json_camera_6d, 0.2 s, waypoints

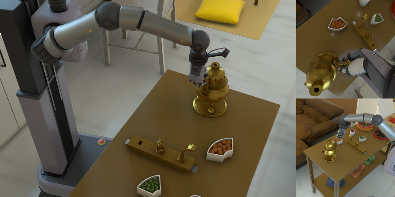R 206 -71 1323, 38 11 92, -36 93 3, 4, tips 13 28 105, 20 45 106, 5 44 104, -8 36 49. Base. Camera 1071, -1 -73 -69
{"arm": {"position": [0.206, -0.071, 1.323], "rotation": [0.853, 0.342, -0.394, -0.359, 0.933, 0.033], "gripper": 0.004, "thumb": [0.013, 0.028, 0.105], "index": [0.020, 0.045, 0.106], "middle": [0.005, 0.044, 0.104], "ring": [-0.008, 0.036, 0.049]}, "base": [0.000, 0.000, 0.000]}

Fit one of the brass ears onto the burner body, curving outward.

{"arm": {"position": [0.208, -0.066, 1.331], "rotation": [0.853, 0.345, -0.392, -0.365, 0.931, 0.024], "gripper": 0.000, "thumb": [0.017, 0.053, 0.093], "index": [0.018, 0.035, 0.101], "middle": [0.004, 0.033, 0.097], "ring": [-0.008, 0.035, 0.050]}, "base": [0.000, 0.000, 0.000]}
